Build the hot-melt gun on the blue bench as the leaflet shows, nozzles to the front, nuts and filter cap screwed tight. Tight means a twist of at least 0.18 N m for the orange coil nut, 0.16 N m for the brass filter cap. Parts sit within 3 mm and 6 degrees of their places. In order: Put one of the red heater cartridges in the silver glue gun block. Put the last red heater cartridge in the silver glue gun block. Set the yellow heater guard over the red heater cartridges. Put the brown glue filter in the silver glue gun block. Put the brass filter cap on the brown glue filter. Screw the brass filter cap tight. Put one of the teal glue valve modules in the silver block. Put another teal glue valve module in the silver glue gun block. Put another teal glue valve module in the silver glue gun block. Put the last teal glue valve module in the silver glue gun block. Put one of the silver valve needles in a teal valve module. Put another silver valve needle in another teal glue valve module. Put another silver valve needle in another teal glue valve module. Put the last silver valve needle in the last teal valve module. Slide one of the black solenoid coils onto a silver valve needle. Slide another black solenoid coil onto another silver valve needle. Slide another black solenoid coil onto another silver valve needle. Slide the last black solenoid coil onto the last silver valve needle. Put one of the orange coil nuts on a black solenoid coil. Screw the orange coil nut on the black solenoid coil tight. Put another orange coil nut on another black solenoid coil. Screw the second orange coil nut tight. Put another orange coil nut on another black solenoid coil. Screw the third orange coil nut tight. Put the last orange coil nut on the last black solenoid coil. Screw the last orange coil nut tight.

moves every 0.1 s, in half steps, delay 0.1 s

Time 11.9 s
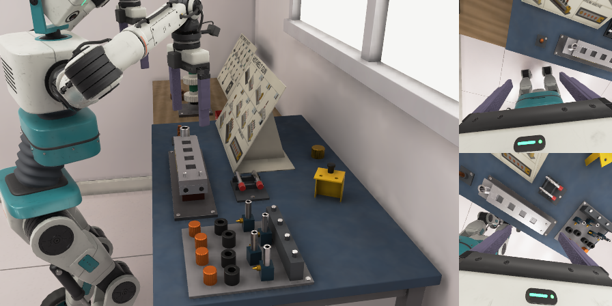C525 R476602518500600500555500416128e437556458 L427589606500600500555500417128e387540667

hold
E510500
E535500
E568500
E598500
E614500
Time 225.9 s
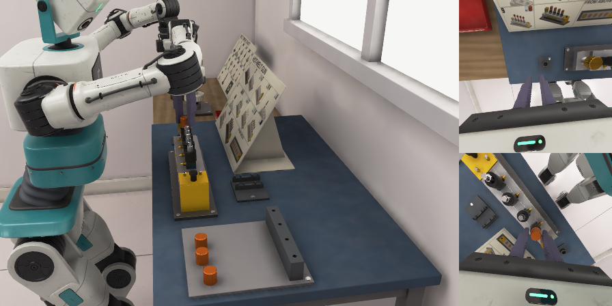C525 R469623561500600500422500563036e475564486 L453616622500600500523500403021e401569673

hold
hold
R500500500500502500500
R500500500500526500500
R500500500500554500500e496486501
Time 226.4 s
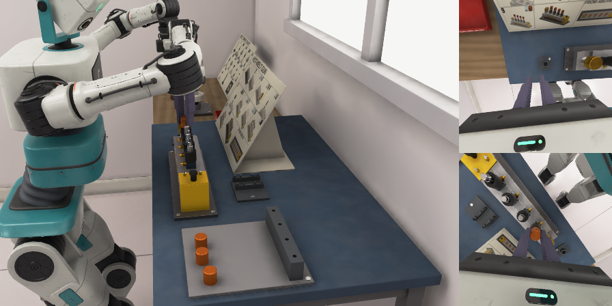C525 R469623561500600500425500566027e475564486 L453616622500600500523500403021e401569673

R500500500500578500500
R500500500500594500500
R500500500500600500500e494480500
R500500500500600500500
R500500500500600500500
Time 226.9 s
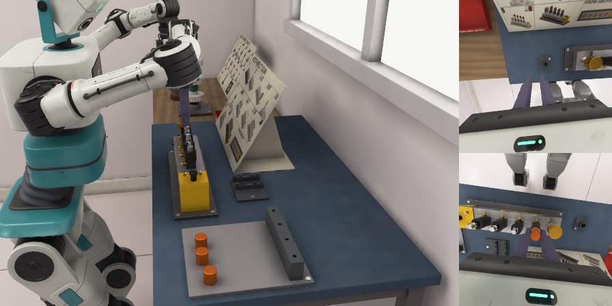C525 R469623561500600500497500600027e474560486 L453616622500600500523500403021e401569673

R500500500500602500500e493478498
R501500502502602499500
R501500502502600499500e491476499
R501500502500600500500
R501500502500602500500
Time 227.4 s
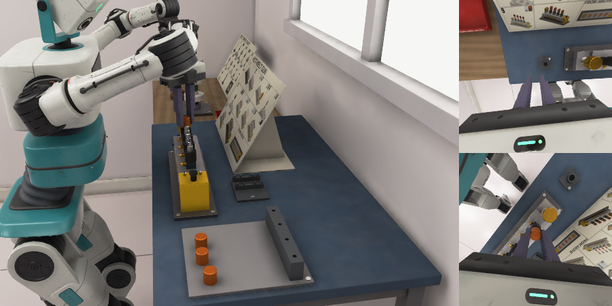C525 R469623561499600500581501559027e472554486 L453615622500600500523500403021e401569673

R500500500501602497500e487474500
R502500499501602497500
R503500501500600500500e485472501
R503500501500600500500
R502500499499602498500
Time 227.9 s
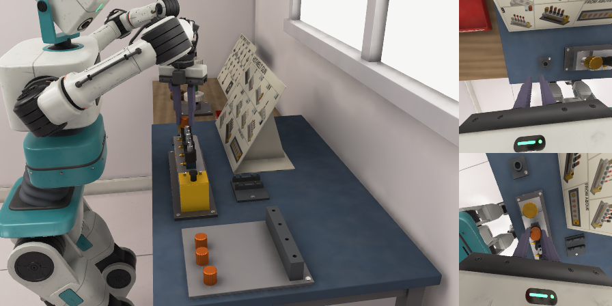C525 R469623561499600500594501466027e468547486 L453616622500600500523500403021e401569673

R502502499501602497500e482470504
R502502499499600498500
R502502499499600498500e480468509
R502502499499602498500
R502502499499602498500e476470510
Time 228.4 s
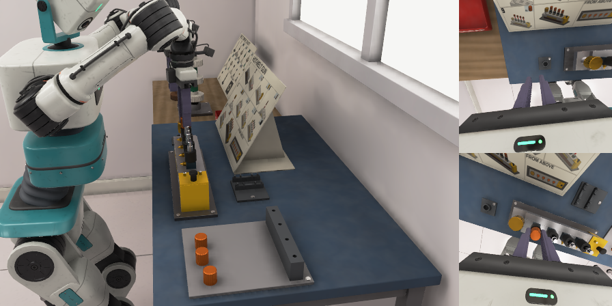C525 R468623561500600500524500403027e464540488 L453615622500600500523500403021e401569673

R502502499500600500500
R502502499500600500500e473470513
R500502500499592498500
R500502500499576498500
R502502499500546500500
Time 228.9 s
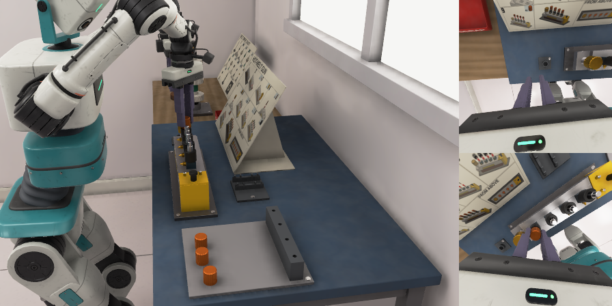C525 R468623561500600500437500422027e457532491 L453616622500600500523500403021e401569673

R502502499500518500500
hold
hold
R502502499499498498515
R502502499500498500509
hold
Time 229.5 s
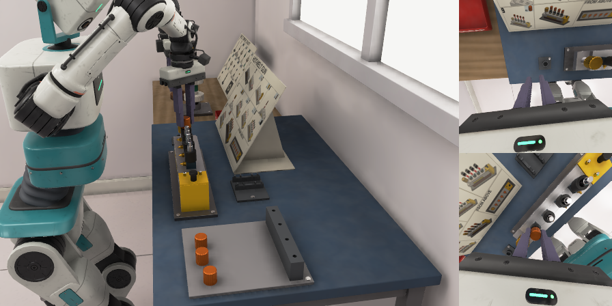C525 R469623561500600500426500432027e456530492 L453615622500600500523500403021e401569673

hold
hold
hold
R498498501499488498500
R498498501499460498500e507506496
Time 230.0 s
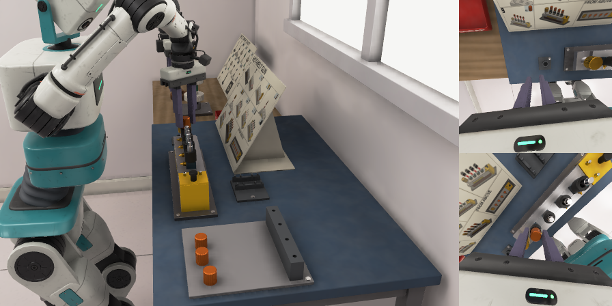C525 R469624561500600500427500431036e456531492 L453616622500600500523500403021e401569673

R500500500500432500500
R500500500501414502500e523524488
R502500499500404500500
R500500500500400500500
R500500500498398501500e522530491
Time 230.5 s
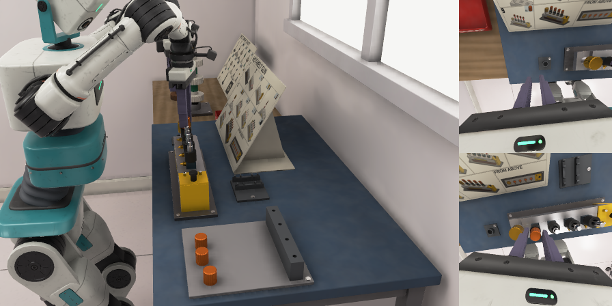C525 R469623561500600500494500400036e461536489 L453616622500600500523500403021e401569673

R502500499500398500500
R500500500500400500500e519526494
R500502500500400500500
R500500500500400500500e514524497
R500500500500398500500
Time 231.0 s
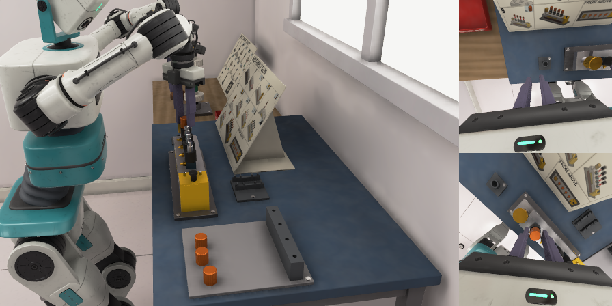C525 R469624561500600501579501439036e467544487 L453616622500600500523500403021e401569673

R501500502499398498500
R500502500499400498500e513524500
R500500500498400501500
R500500500500400500500e509520501
R500500500500398500500
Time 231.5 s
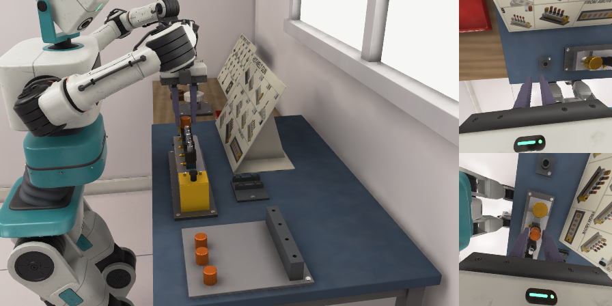C525 R469623561500600500595500531036e470551486 L453615622500600500523500403021e401569673

R499500498500398500500
R500500500500400500500e507518502
R500500500499400498500
R501500502499398498500
R498502501500398500500e507520502
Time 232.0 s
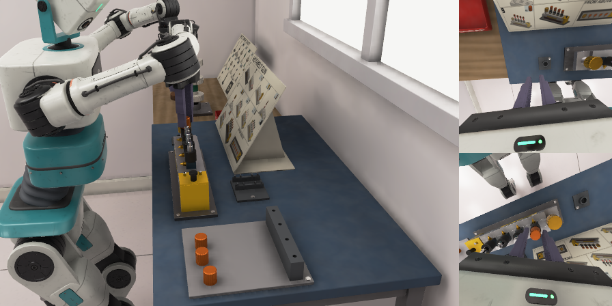C525 R469623561500600500527500596036e473557486 L453616622500600500523500403021e401569673

R500500500500400500500
R500500500500400500500
R500500500500404500500e504514499
R500500500500416500500
R500500500500436500500
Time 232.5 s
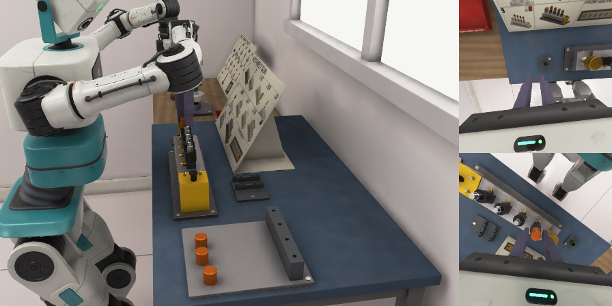C525 R469623561500600500438500578036e474562486 L453616622500600500523500403021e401569673

R500500500500468500500
hold
R500500500
R500500500500500500464
hold
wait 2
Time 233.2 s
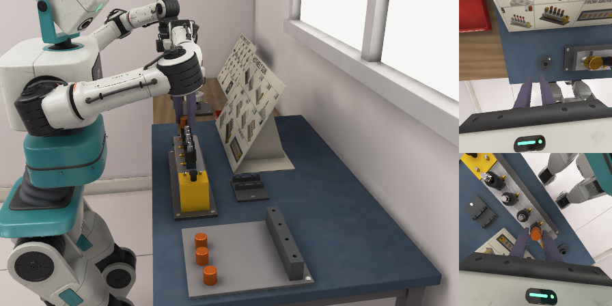C525 R469623561500600500422500563036e475564487 L453616622500600500523500403021e401569673

hold
hold
R500500500500512500500
R500500500500542500500
R500500500500572500500e496484499
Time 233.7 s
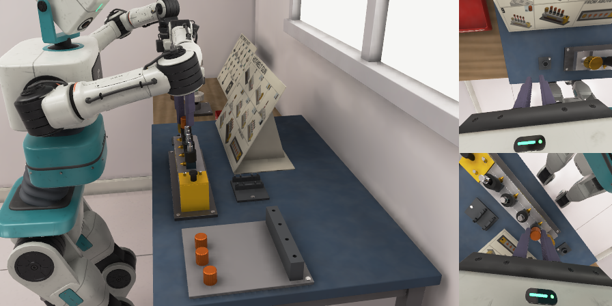C525 R469623561500600500428500569027e475564487 L453616622500600500523500403021e401569673

R500500500500592500500
R500500500500602500500
R500500500500606500500e493478498
R500500500500606500500
R500502500500606500500
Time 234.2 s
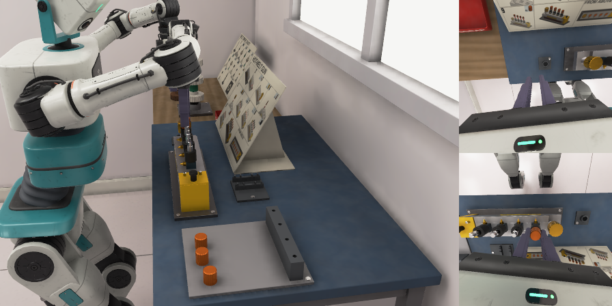C525 R469623561500600500512500599027e473559486 L453616622500600500523500403021e401569673

R500502500502606499500e493478498
R501502502502608499500
R501502502500608500500e490474501
R501502502500606500500
R500502500502606499500
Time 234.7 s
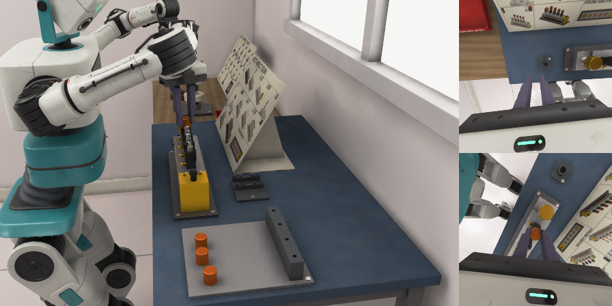C525 R469624561499600500591501541027e471553486 L453615622500600500523500403021e401569673

R500502500502606499500e487472500
R503502501500606500500
R503502501500608500500
R502502499499608498500e482470504
R502502499499606498500
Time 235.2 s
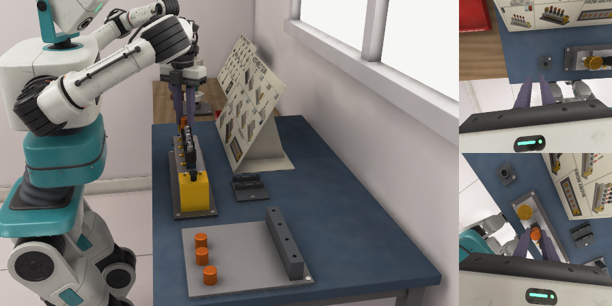C525 R468624561499600500582501442027e468547486 L453616622500600500523500403021e401569673

R502502499499606498500e479468507
R502502499500606500500
R502502499500606500500e478468509
R502502499499608498500
R500502500499602498500
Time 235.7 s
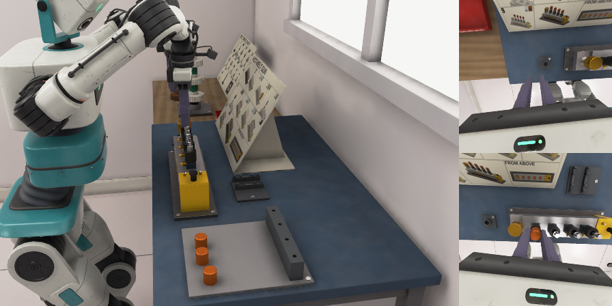C525 R469624561499600500493500400027e462538488 L453615622500600500523500403021e401569673

R502502499500588500500e476474510
R502502499500572500500
R500502500499556498500
R500500500500538500500
R500500500500520500500
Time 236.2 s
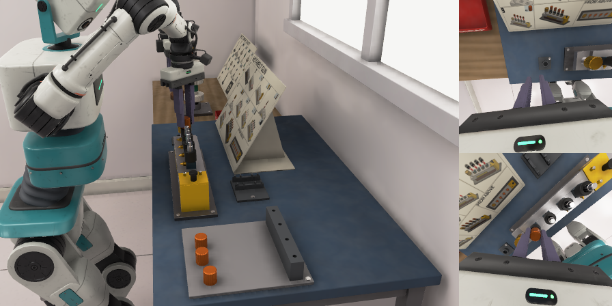C525 R469624561500600500431500428027e457531491 L453616622500600500523500403021e401569673

hold
hold
R500500500500500500515
R500500500500500500510
hold
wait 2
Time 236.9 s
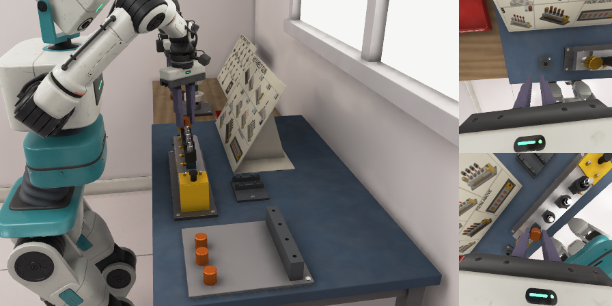C525 R469624561500600500427500432041e456531491 L453616622500600500523500403021e401569673

R500486500
R500470500
R501458491
R503456478500498500500
R504466467500476500500e496490461
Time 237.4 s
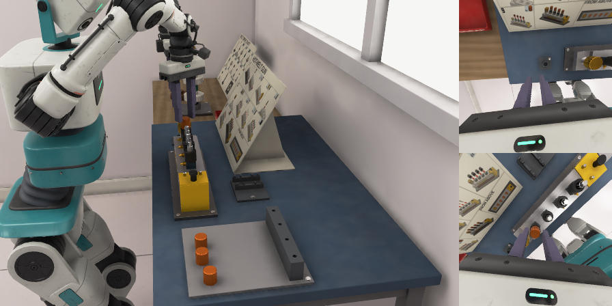C525 R469618560500600500427500432037e455529489 L453616623500600500523500403021e401569673

R506480460500448500505e506502454
R511488437500424500500e515516432
R513492413498408501503e518526408
R514496396498402501500e515536394
R517502387498404501500e506544386
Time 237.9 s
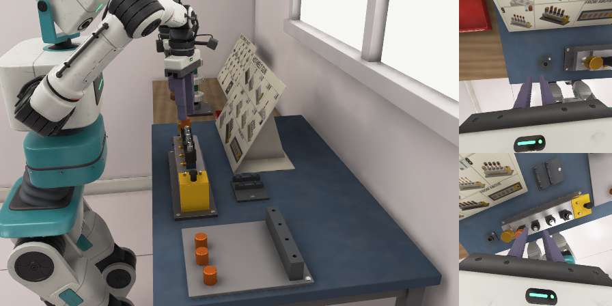C525 R471612545501600501473501404042e457531472 L453616623500600500523500403021e401569673

R518510382498408501500e496550386
R517514380498412501500e484554389
R517518380496414501500e475558394
R517522380496416499500e468560403
R518528382497416499500e459562408
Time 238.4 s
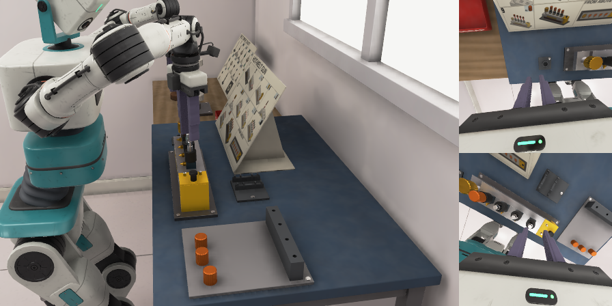C525 R476615512500600501558501418040e454546440 L453616622500600500523500403021e401569673

R518532382498416501500e451564417
R517538385496414501505e448564427
R517542387496414499500e445564436
R517550391497434499500e442560446
R516560396498460501500
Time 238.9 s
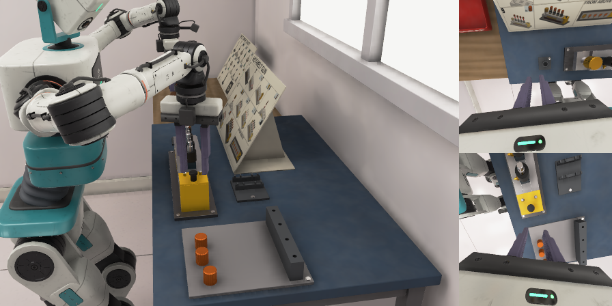C525 R480624480500600501599500487040e440564417 L453615622500600500523500403021e401569673

R514572409498480501505
R511582427497494499505
R508570455497500499504
R504550480497500499497
R500526494
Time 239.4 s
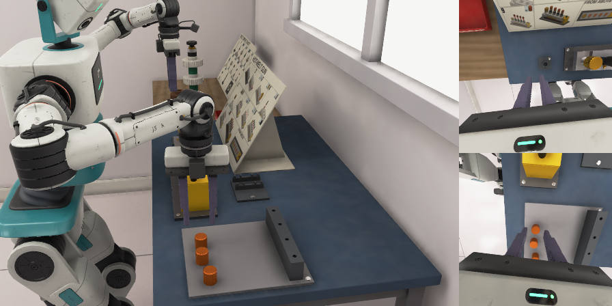C525 R484643459500600501600500506045e428577408 L453615622500600500523500403021e401569673

R500508500
R500502500500502500500
R500500500
hold
hold
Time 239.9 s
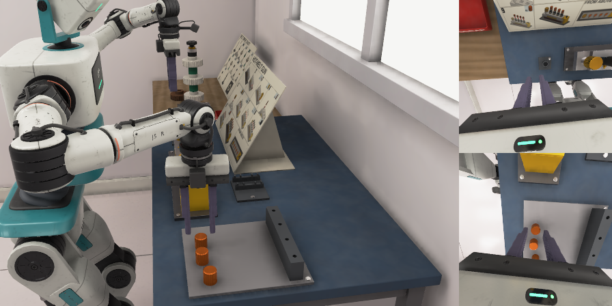C525 R484647458500600500600500506042e427578408 L453616622500600500523500403021e401569673

R500508500
R500520500
R500528500
R500532500
R500530500
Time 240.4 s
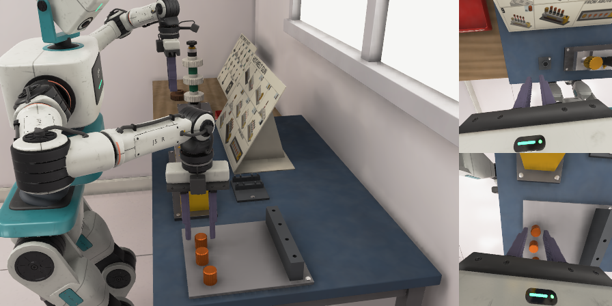C525 R484651458500600500600500506042e428578408 L453616622500600500523500403021e401569673

R500522500500500500460
R500512500500500500460
R500504500500500500460
hold
R500498500500500500466
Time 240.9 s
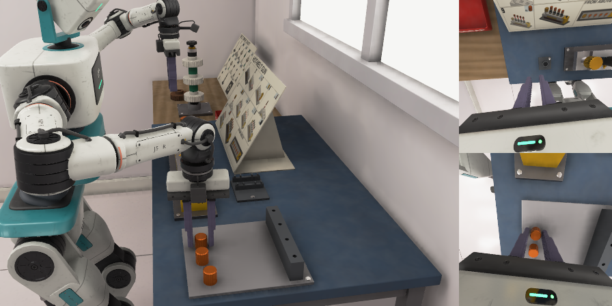C525 R484655458500600500600500506027e428579408 L453616622500600500523500403021e401569673

hold
R500496500
R501484502
R499466504
R499438515500498500500
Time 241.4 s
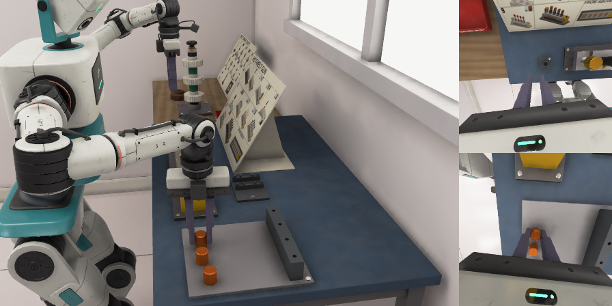C525 R484653458500600500600500506027e428579408 L453616622500600500523500403021e401569673

R496416531500488500500e516472510
R492412551498454501500
R489418569498422501500
R488428584501410502500
R487434593501408502500e557450544
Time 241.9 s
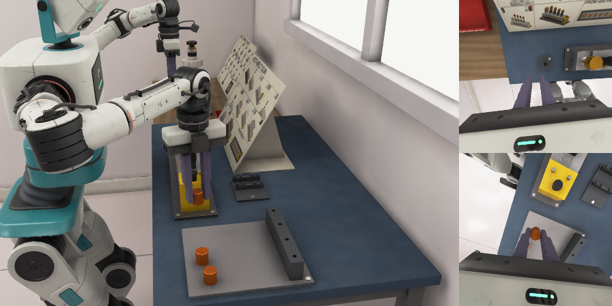C525 R482631471500600499589500546027e434571412 L453616622500600500523500403021e401569673

R485444600500412500500e558444554
R485452606502414499500e559448563
R483458609503416501500e559454571
R484464611501416502500e557458578
R485470613501414502500e556466587
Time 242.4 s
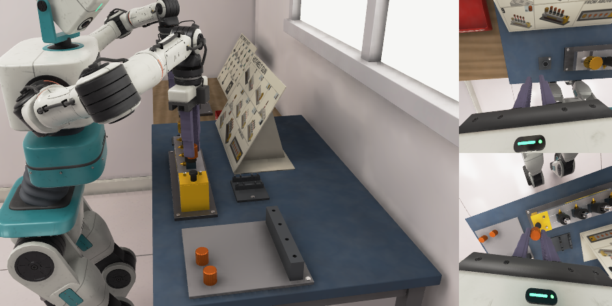C525 R477616500500600499523501597027e451557428 L453615622500600500523500403021e401569673

R485476614503414501500e554476592
R485482614502410499500e549484596
R484486611502408499500e542490596
R487492593503416501500e532498582
R489498575503432501500
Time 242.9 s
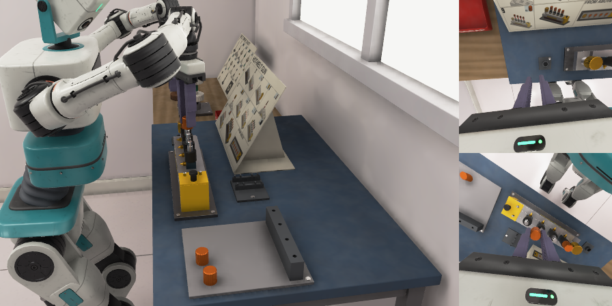C525 R473611531500600499441501581027e465550455 L453615623500600500523500403021e401569673

R491508568502462499500
R492514564
R496520544
R498524520502500499500
R500516506
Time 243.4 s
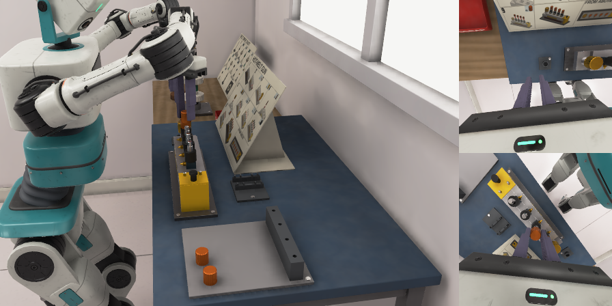C525 R471614547500600499423500564027e470551472 L453616623500600500523500403021e401569673

Re497496499
R500500500
hold
hold
hold
hold
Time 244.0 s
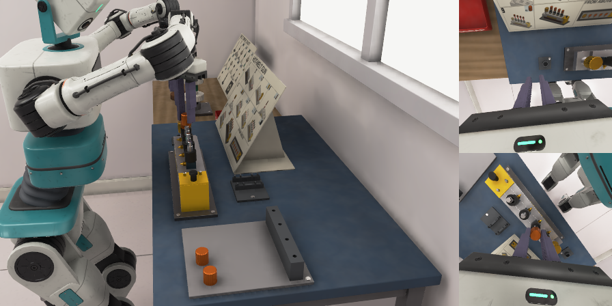C525 R471615547500600500423500564027e470551472 L453616622500600500523500403021e401569673

R500504500
R500510500
R500512500
R500514500
R500520500
R500526500
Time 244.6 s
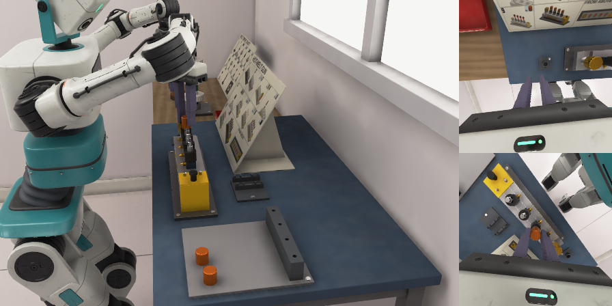C525 R471618547500600500423500564027e471553472 L453616622500600500523500403021e401569673

R500522500
R500512500
R500504500
hold
hold
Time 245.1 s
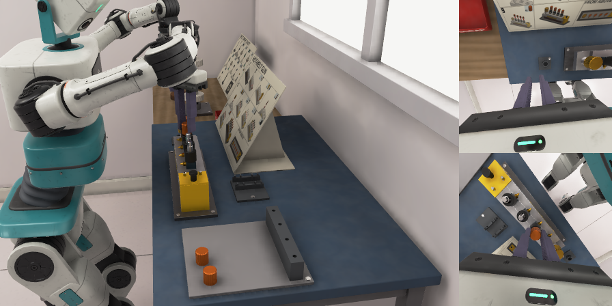C525 R471622547500600500423500564027e472555472 L453616622500600500523500403021e401569673

R502502499500530500500e496488499
R502502499500564500500
R502502499499584498500
R500502500499594498500e490476501
R501502497500600500500
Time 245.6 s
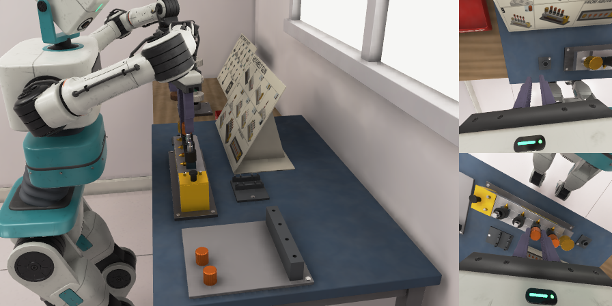C525 R471622547500600500464500593027e471552472 L453616622500600500523500403021e401569673

R501502497500602500500e488474502
R499502498500602500500
R500502500500600500500e485472505
R500502500500600500500
R500502500500602500500e484472508
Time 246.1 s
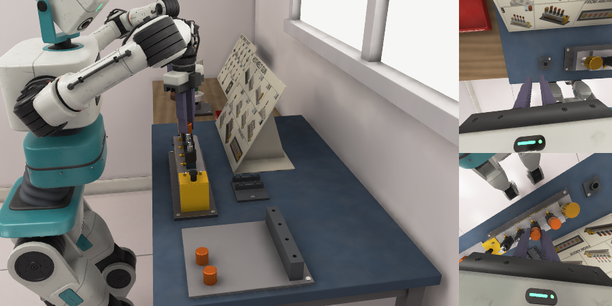C525 R471622547500600500557500582027e467545473 L453616622500600500523500403021e401569673

R500502500500602500500
R500502500500600500500e482470508
R499502498500600500500
R499502498500602500500e478470509
R500502500500602500500
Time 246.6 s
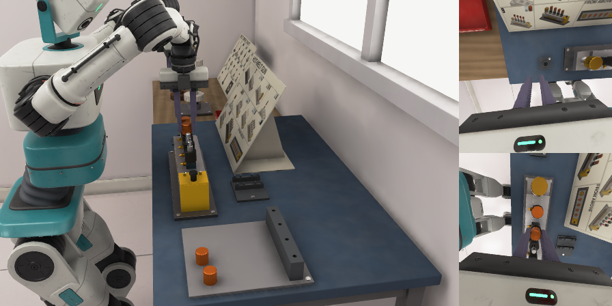C525 R471623547500600500600500498027e462537475 L453616622500600500523500403021e401569673

R500502500500600500500e475468515
R500502500500600500500
R499502498500602500500e472468518
R500502500500602500500e478478516
R500502500499600498500e490490508
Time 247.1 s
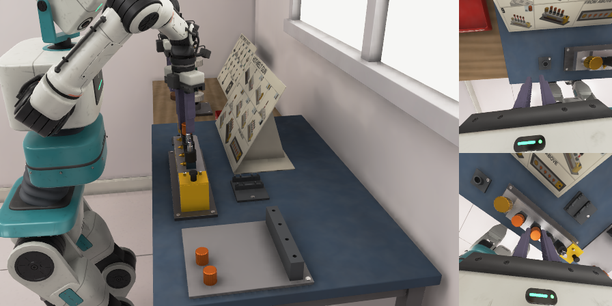C525 R470623547500600501554501416027e455529478 L453616622500600500523500403021e401569673

R502502499500600500500e497498505
R501502497500600500500e502502499
R500502500500602500500e503502501
R500502500499600498500e499498504
R500502500499588498500e501502502
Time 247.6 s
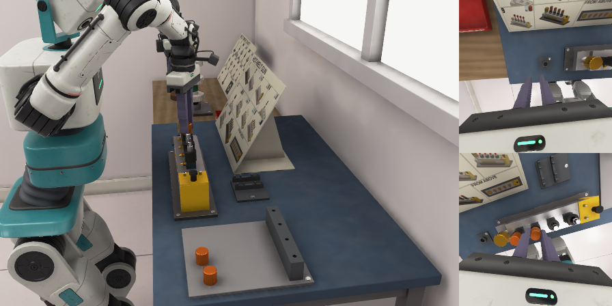C525 R470623547500600500461500408027e454527479 L453615622500600500523500403021e401569673

R501502497500570500500
R501502497500540500500
R500502500500514500500
hold
hold
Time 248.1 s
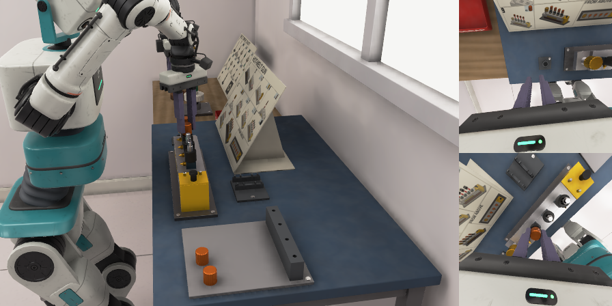C525 R471623547500600500425500433027e453527480 L453616622500600500523500403021e401569673

R500502500500498500515
R500502500500498500509
hold
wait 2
R500500500
R500500500500484500500
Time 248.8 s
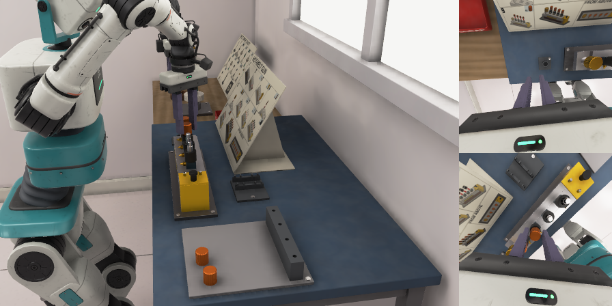C525 R471623547500600500426500433036e453527480 L453616622500600500523500403021e401569673

R502500499500454500500
R502500499500428500500
R500500500498410501500e523526488
R500500500498402501500
R500500500500400500500e523528488
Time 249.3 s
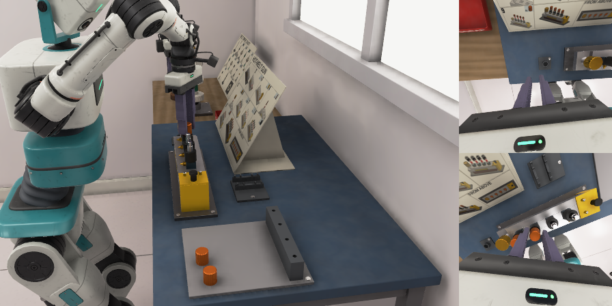C525 R471623547500600500468500405036e458532477 L453616622500600500523500403021e401569673

R500500500500400500500
R500500500500398500500
R500500500500398500500e518528492
R502500499500400500500
R500500500500400500500
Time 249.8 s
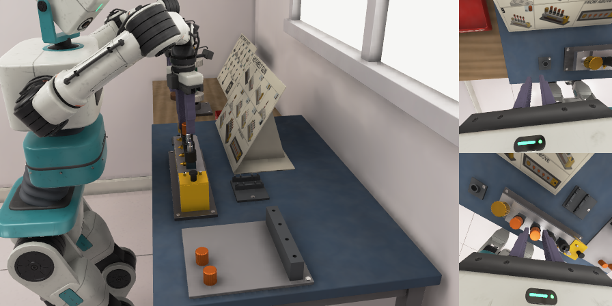C525 R471623547500600500561500420036e464540474 L453616622500600500523500403021e401569673

R500500500500400500500e514524497
R500502500499400498500
R500500500499398498500
R500500500498398501500e513524500
R500500500498400501500
